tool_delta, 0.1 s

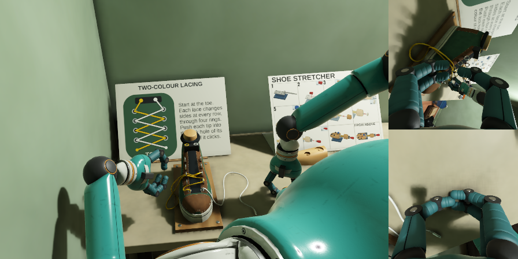R 239 614 768, -1 100 1, 86 1 -51, 0, tips 0 -6 129, 12 3 130, -12 3 130. L -105 486 736, 50 50 71, 23 -87 44, 13, tips 0 16 129, 12 -14 131, -12 -14 131. Base. Camera 613, -2 44 90, 100 5 0

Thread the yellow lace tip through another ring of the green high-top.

R500499493500500500500t500500499i500502500m500502500 L499502500504497504499t500500500i500499500m500500500 B500500500
